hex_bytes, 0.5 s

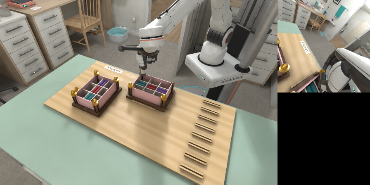R 21 534 705, 0 100 1, -4 -1 100, 3, tips 24 48 154, 26 82 157, 9 64 89, -14 61 80, -31 58 77. Camera 632, 1 70 71, 100 -1 0

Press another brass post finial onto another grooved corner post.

7EA82D84482F7FE800FFF800800800800800800800800800800800800800800800
